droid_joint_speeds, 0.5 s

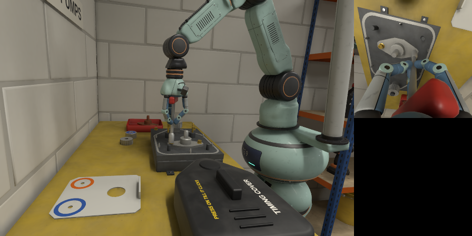R joints -8 17 111 -2 46 27, 432 61 1004, -1 -1 -100, 95 -31 -1, 5, tips 0 -9 145, 9 6 144, -11 1 144. Torso joints 296. Base. Camera 547 748 1161, -18 -96 -21, -98 17 5

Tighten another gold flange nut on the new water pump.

[0.00, 0.00, 0.00, 0.00, -0.01, 2.16, 0.96, 0.000, 0.000, 0.000, 0.002, -0.002, 0.000, 0.000, 0.000, 0.000, 0.000, 0.000, 0.000, 0.000]
